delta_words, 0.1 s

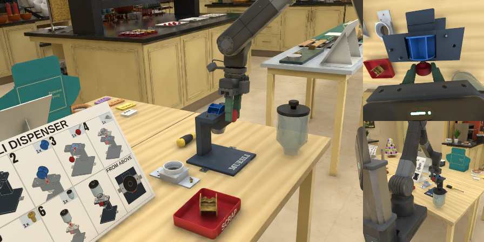R 135 400 1056, -7 99 -10, 58 12 80, 38. Base. Camera 1325, -2 36 93, 100 6 0

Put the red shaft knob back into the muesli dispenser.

R left 4 away 3 tipaway 0 close 38 B500500500
